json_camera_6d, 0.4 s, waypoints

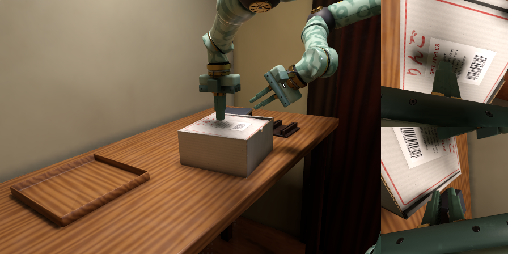R 200 -74 892, -66 46 59, -53 -85 6, 13. L 88 -33 865, 6 96 29, 84 11 -53, 0. Base. Camera 352, -6 -96 -29
{"right": {"position": [0.200, -0.074, 0.892], "rotation": [-0.532, 0.273, -0.801, -0.530, -0.846, 0.064], "gripper": 0.013}, "left": {"position": [0.088, -0.033, 0.865], "rotation": [0.536, -0.272, 0.799, 0.842, 0.111, -0.528], "gripper": 0.000}, "base": [0.000, 0.000, 0.000]}

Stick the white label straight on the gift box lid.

{"right": {"position": [0.238, -0.110, 0.966], "rotation": [-0.536, 0.275, -0.798, -0.529, -0.846, 0.063], "gripper": 0.013}, "left": {"position": [0.110, -0.018, 0.856], "rotation": [0.536, -0.272, 0.799, 0.842, 0.108, -0.528], "gripper": 0.000}, "base": [0.000, 0.000, 0.000]}
